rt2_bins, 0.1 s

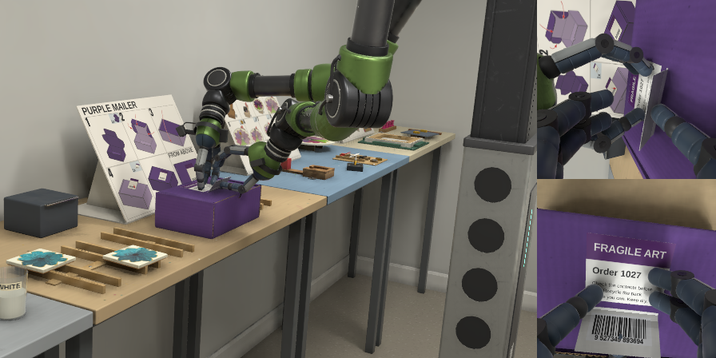R 577 -77 101, 3 0 -100, 21 -98 1, 40, tips 0 -30 145, 12 27 146, -12 27 146. L 531 -76 130, 93 1 -37, -37 -1 -93, 34, tips 0 31 148, 12 -20 146, -12 -20 147. Base. Camera -290 1416 491, 41 -88 -21, -90 -44 6

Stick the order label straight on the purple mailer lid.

0 128 128 128 128 128 128 168 128 128 128 128 128 128 128 128 128 128 128 128 128 128 128 216 128 126 127 128 128 128 128 128 128 128 128 128
